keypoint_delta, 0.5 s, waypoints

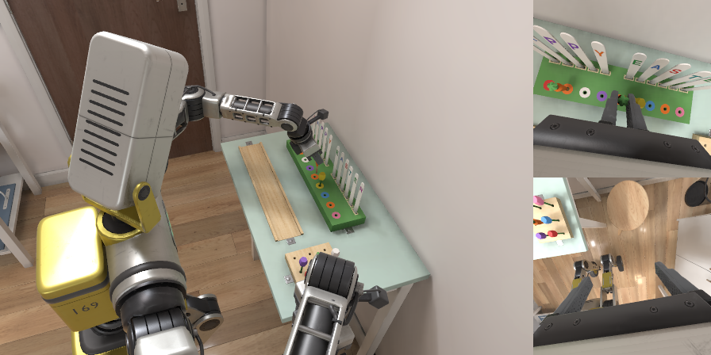R 92 686 268, 0 100 0, 37 0 -93, 110. L 166 830 884, 46 87 16, 30 1 -95, 15. Base. Camera 947, 1 72 69, 100 -1 0

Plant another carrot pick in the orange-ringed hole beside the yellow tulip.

L504509503488505509497505481 B500500500
